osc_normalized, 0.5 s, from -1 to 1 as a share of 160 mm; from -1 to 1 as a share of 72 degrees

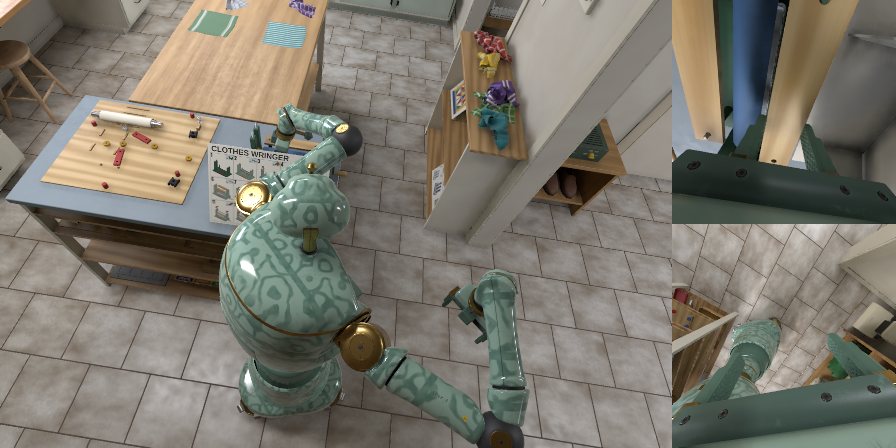R 341 -331 273, 0 0 -100, 0 -100 0, 110. L 311 533 125, -14 12 -98, -69 -72 0, 45. Base. Camera -188 -340 1219, 38 39 -84, 80 -59 9

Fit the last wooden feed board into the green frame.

[0.000, 0.000, 0.000, 0.000, 0.000, 0.000, -1.00, -0.003, -0.001, -0.064, -0.004, -0.005, 0.000, 0.36, 0.000, 0.000, 0.000]
